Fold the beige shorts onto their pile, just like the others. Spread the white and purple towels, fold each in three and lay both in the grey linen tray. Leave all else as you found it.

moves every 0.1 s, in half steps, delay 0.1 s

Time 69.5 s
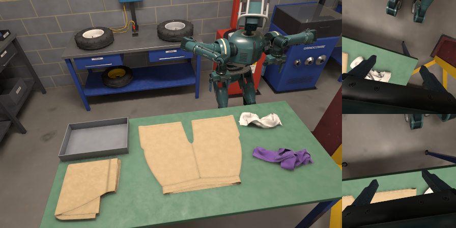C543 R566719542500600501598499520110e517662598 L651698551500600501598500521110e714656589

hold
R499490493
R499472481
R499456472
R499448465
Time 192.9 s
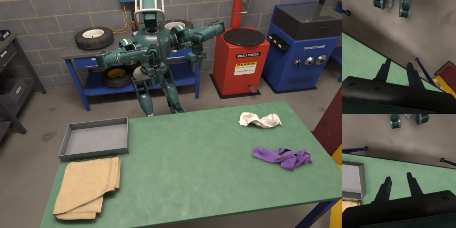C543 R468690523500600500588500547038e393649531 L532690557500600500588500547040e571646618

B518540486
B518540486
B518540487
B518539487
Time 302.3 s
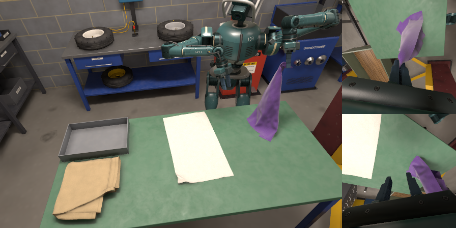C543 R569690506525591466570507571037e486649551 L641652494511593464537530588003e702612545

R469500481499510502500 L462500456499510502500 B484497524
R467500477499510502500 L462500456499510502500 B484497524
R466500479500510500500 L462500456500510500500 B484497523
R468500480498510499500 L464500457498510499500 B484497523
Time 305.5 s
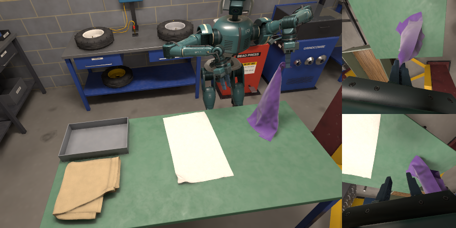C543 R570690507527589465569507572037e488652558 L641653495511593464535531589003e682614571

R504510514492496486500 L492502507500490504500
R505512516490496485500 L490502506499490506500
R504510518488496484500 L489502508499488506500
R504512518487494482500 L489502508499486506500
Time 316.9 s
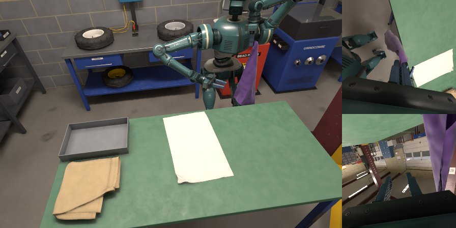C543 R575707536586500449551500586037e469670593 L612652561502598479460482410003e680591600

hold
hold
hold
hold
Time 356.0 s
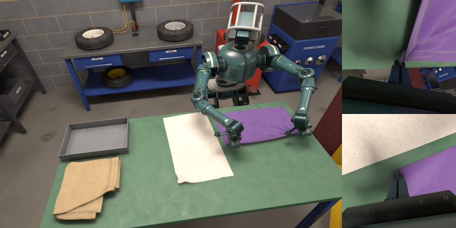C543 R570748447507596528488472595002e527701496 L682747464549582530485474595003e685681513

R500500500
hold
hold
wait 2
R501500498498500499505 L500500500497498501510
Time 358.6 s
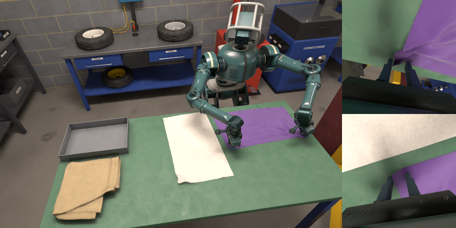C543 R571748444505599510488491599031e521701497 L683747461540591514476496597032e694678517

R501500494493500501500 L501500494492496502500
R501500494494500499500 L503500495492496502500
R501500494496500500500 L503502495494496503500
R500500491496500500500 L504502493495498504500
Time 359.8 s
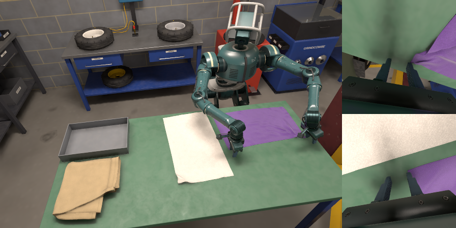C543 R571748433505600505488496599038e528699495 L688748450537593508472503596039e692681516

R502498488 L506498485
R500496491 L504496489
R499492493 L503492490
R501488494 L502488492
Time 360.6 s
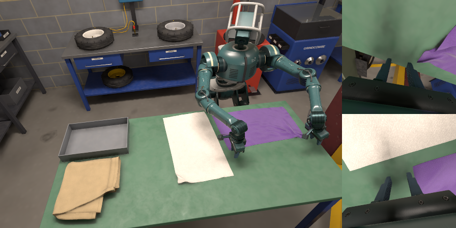C543 R571744429505600504488496599038e534696493 L690744446537593508472503596039e687682514

R501478498 L502478496
R501478498 L502480496
R501478498 L501480498
R501478498 L501480498
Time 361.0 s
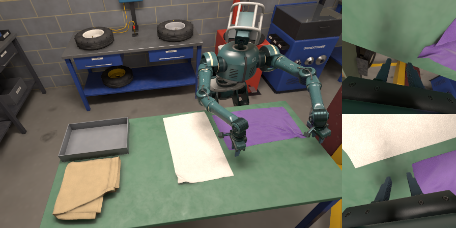C543 R571739429505600504488496599038e535694493 L691739445537593507472503596039e686680514

R500480500 L501480498
R500484500 L500484500
R498490499 L500490500
hold
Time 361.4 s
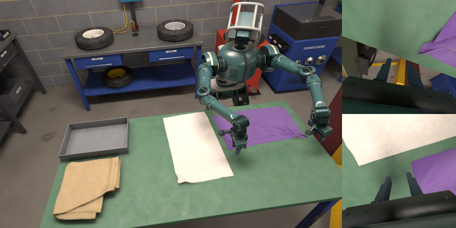C543 R571735428505600504488496599038e535691493 L691735445537593507472503596039e685678514

R500500500
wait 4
R499500502
hold
hold
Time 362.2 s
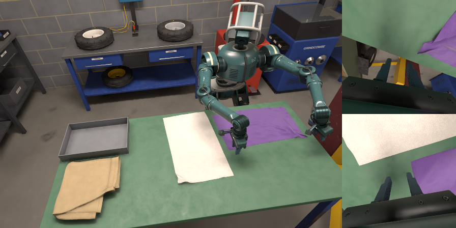C543 R571735429505600504488497599038e535691493 L691735444537593507472503596039e685678514

hold
B499500505
B499501519
R502500501 B500503536
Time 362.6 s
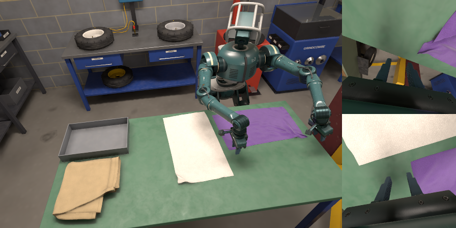C543 R572735429505600504487496599038e536691493 L691735445537593508472503596039e685678514

B501504550
B501505556
B500504553
B500503541
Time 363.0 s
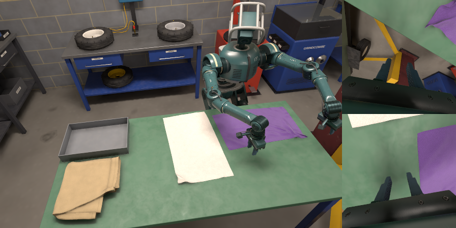C543 R596735426504600505474496596038e551691485 L712735459536593513459503591039e697678526

B500502523
hold
hold
hold
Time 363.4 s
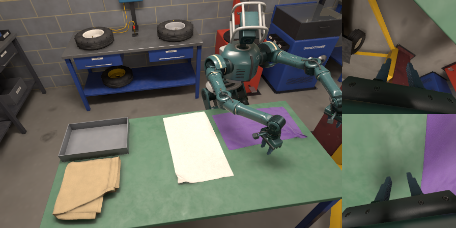C543 R611735426504600505466496594038e561691481 L724735468534593515452503587039e703678535

hold
hold
R504498509500492500500 L496500500499502502500
R508496518500486500500 L492498498498502504500
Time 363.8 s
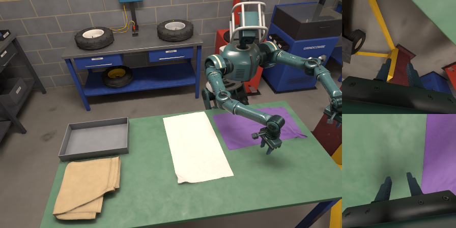C543 R610735426504600505466496594038e561691481 L723735468534593515452503588039e702678534

R512494525498482499500 L490498497500502504500
R512494527498480499500 L490498497500504504500
R513496530500478500500 L488498498497504505500
R515496531499478502500 L488498498497504505500
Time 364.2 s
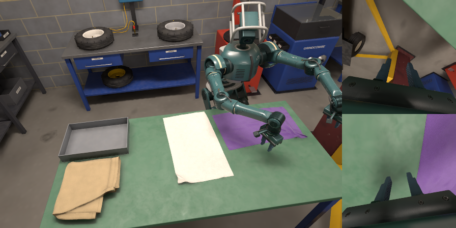C543 R612734431504600505454498589038e558692481 L721735468532594514454502589039e703678535

R515494531499476502500 L488498498499504506500
R514494533498474499500 L486498497499504506500
R517494535498474499500 L486498497499504506500
R519494536500474500500 L486500497498504508500
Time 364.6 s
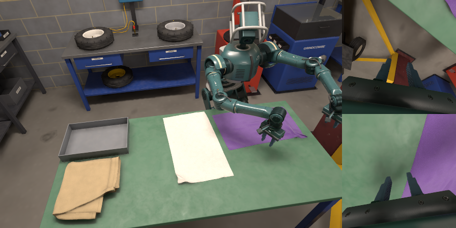C543 R616733438502600504439498579038e556692481 L718734467528595512456502590039e704677535

R520494538500470500500 L484500496498506508500
R520496538498470499500 L484500496498506508500
R520496538498470499500 L484498496498504508500
R522496539500468500500 L484498496498504508500
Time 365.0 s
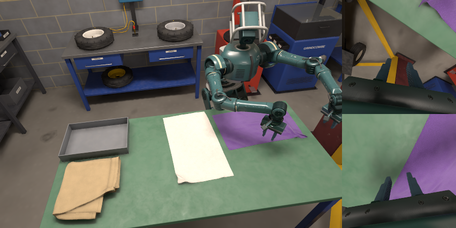C543 R620732447502600504423499564038e555693481 L715734466523597509460501592039e704677536

R523496540500466500500 L483500498496506507500
R523496540498466499500 L483500498496506507497
R525496541498466499500e507490499 L483498498498506508500
R525496541498466499500e507482499 L481500497500506509500
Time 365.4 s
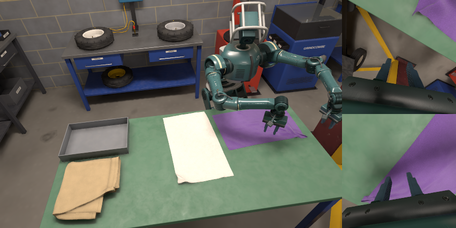C543 R625731455501600503410499543038e556693481 L711734465518598506463501593038e706676537

R525496541497464501500e512484500 L481502497497506510500
R525496541497464501500 L481500497497506510500
R528498541498464499500 L483500498498506508500
R528498541498464499497 L481498497498506508500
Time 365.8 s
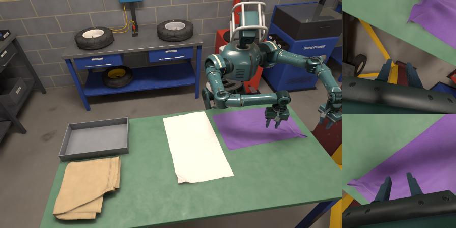C543 R630730464500600502401500517038e558690481 L707734465511599504468500595036e707677537

R528498541500464500500 L480500498497506510500
R528498541500462500500 L482500499497506510500
R529500539498462499500 L483500498497506510500
R529500539498462499500 L481500497497506510500
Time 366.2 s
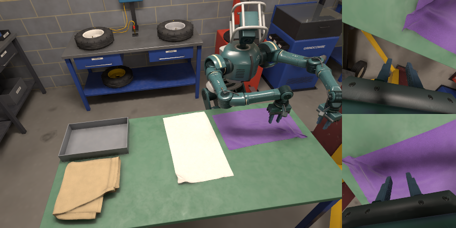C543 R636730473500600501401500489035e563690481 L703734464505600501472500596036e708677538

R527500538499462502500 L482502499498506508500
R529500539501462503500e529486505 L482502499498504508500e504504502
R527500538503464504500e531478506 L484500500498504508500
R528500536503464504500e535480508 L484500500499504506500
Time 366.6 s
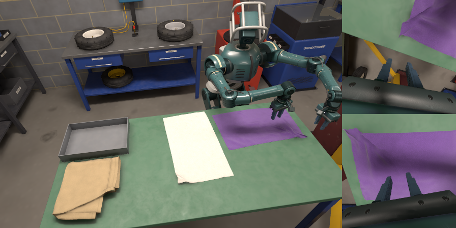C543 R643730482499600500408499460035e569689482 L699734464498600499476500597036e709678539

R528502536503464504500e536490509 L486500501499504506500
R526502535503462504500e538498510 L486502501501502507500
R527502533503464504500e535500510 L486500504499502506500
R527504533503464504500 L485502503499504506500
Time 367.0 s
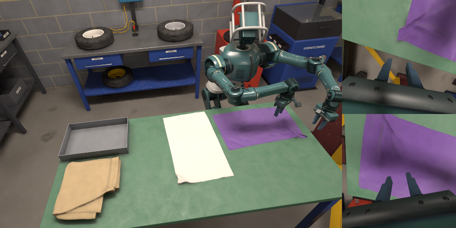C543 R649730490495600502423497436035e577686484 L696734464493600499478500598036e709679539

R527504533503464504500e536488513 L486500504498504508500
R527504531503466504500e533480514 L485502503498502508500
R527504531503466504500e535488515 L486502504499502506500
R527506529503466504500e532498516 L486504504499504506500
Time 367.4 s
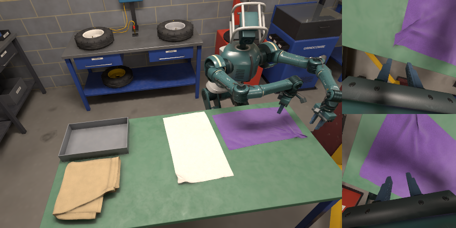C543 R655731497491600502443496418035e585684487 L693734465488599498481500598036e711679540

R526508528503468504500 L485504506499504506500
R524508527503468504500 L485504506499502506500
R525508525503468504500 L485504506499502506500
R525508525501470503500 L485504506499502506500
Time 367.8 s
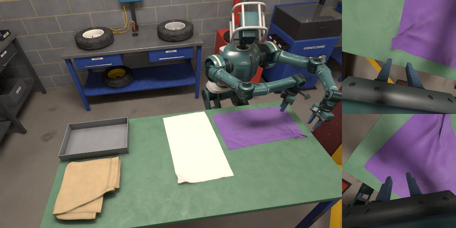C543 R660732503488599501465497406035e593684490 L689735466483599497483500599036e712680541

R524508522502472501500 L485504506500502504500
R524510522504472502500 L485504506500504504500
R522510521503474504500 L485506503499504506500
R522510521501474503500 L485506503499502506500
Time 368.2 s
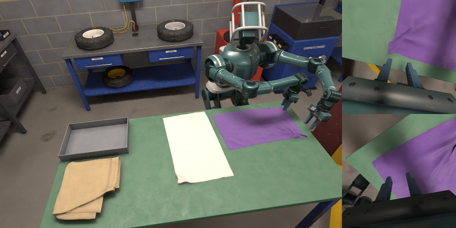C543 R666734508485599500487499401035e600684495 L686736467479598497485500599036e713681542

R522510519501476503500 L484504505500502504500
R520510518502478501500 L485504506500502504500
R521512516502482501500 L486508504
R519516515500486500500 L486512504499500502500
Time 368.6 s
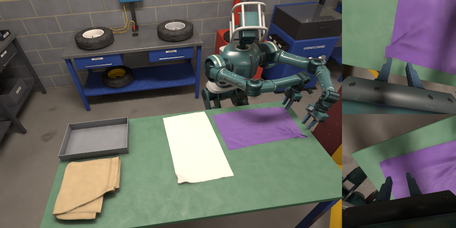C543 R670736512483599499506500400035e606685499 L683737468475597497487500599036e714682542

R517528514500492500500 L484528505
R517538511 L485540506
R511528509 L490528501
R504510502 L497510501
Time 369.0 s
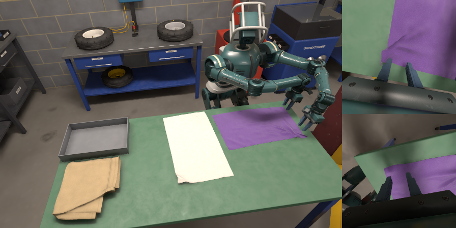C543 R674742515483598498513500401035e610688503 L679742469475597497487500599036e715685543

hold
hold
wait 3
R501498498
hold
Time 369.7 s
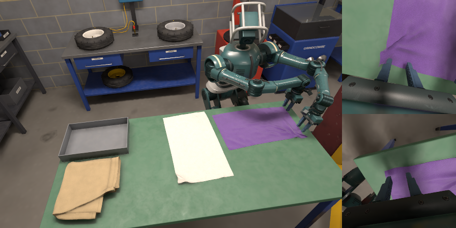C543 R675744515483599498512500401035e610689503 L679744469475597497487500599036e715686543

R500500500
hold
hold
R498506499 L498504499
R498512499 L495510497499502502500
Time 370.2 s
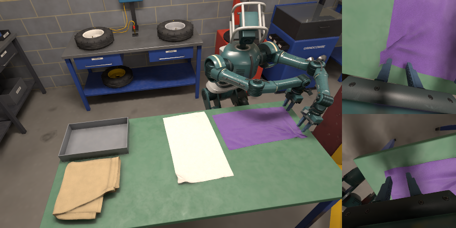C543 R675744515483599498512500401035e610689503 L679744469475597496487500599036e715686543

R497516501500498500500 L494516499
R497516501 L494514499
R498514499 L496514498
R498514499 L496514498
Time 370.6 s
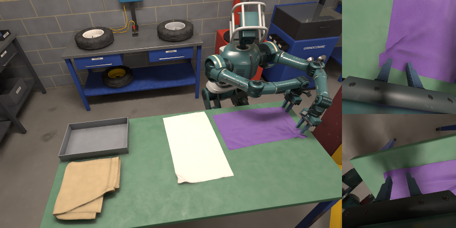C543 R674747515483598498513500401035e610690503 L678747469474596496487500599036e714687542

R498510499499500502500
hold
R500500500500500500500
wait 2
R500502500 L498502499
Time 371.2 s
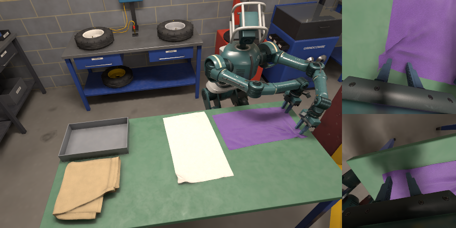C543 R674748515482598498513500401035e610691503 L678748469474596496488500599036e714688542

R500504500 L498506499
R498506499 L498508499
R497506501 L498508499
R499506502 L497506501
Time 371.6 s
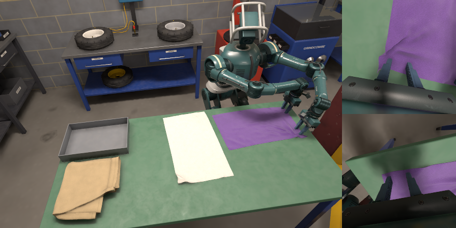C543 R674749515483598498513500401035e609692502 L677749468474596496487500599036e714688542

R500506500 L497508501
hold
R500508500 L500510500
hold
R500506500
hold
R500506500502500501496 L499508502502500501496
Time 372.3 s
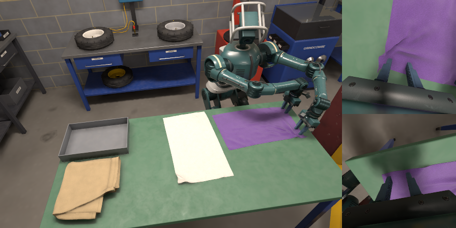C543 R674749515483598497513500401035e609692502 L677749468474597496487501599036e713689542

hold
R499506497500500500492 L499508502500500500493
R499506497 L500508504
R500506496502500501496 L500510504500500500496
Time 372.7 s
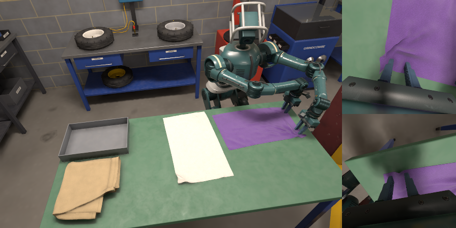C543 R674749515483599497513499401027e609692502 L677749469474596496487501599028e714689542

L500510504
R501506498500500500496 L501508503502500501496
R500506496 L500510504
R499506497502500501496 L500510504502500501495
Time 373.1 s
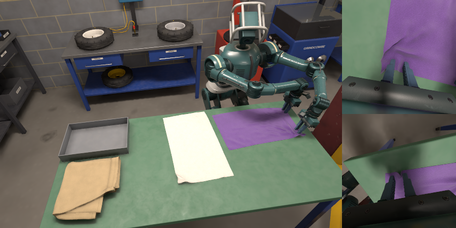C543 R674749514483599497513500401020e609692502 L677749469474596496488501599021e714689542

R500506496
R502506496499500502495 L501508503501500498496
L502510505
R501506498500498500497 L502510505502500501497
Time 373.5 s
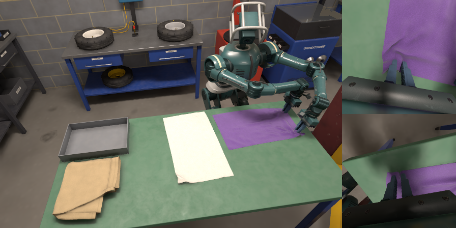C543 R674749513483598497513499401011e609692502 L677749470474597496488501599012e715689542

L502510505
R499506497502500501497 L500510504502500501497
R500506496 L500510504
L502510505
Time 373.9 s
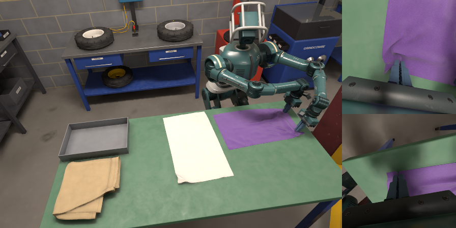C543 R674749513483598497513500401002e609691502 L676749471474596496488501599003e715689543

R502506496 L502510505
R500508496 L500510504
hold
R499506497
L501510503
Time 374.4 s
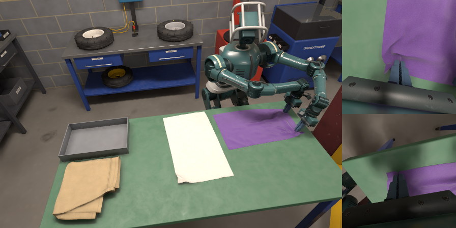C543 R674749512483598498513500401002e609692502 L676749471474596496488501599003e716689544

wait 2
R499496497500500496500 L501498503502500492500
R499484497500500491500 L498488504503498486500
R498472499502500488500 L495476502504498484500
R497466501502500485500 L497468501503500481500
